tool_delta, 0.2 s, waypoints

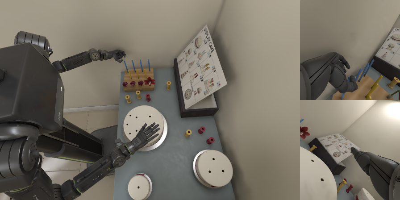R -59 779 196, 58 72 38, 56 -69 46, 23, tips 47 87 62, 22 119 84, 4 126 89, -15 122 82, -33 103 71. L -239 768 731, 76 58 -31, -38 0 -93, 13, tips 14 -21 91, 14 -58 92, 5 -36 62, -8 -34 56, -18 -33 50. Base. Camera 953, -6 89 46, 100 7 0

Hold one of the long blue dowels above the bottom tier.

R500500500500500500499t500500500i500502497m500503496r500500500l500500500 L500500500500500500501t500501500i500500500m500500500r500500500l500500500 B500500500
